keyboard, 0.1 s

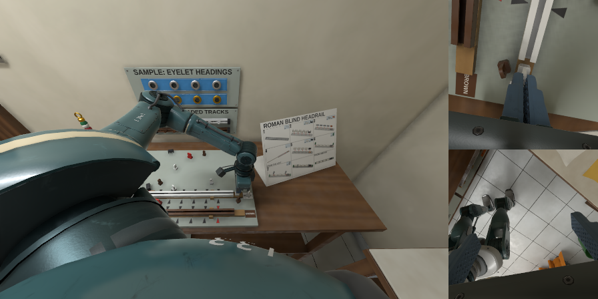R 405 124 -112, 0 100 0, 77 0 -64, 110. L 60 543 342, -6 100 0, -2 0 100, 3. Base. Head 40 43. Camera 615, 0 68 73, 100 0 0

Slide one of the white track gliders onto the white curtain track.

L> a2 x3
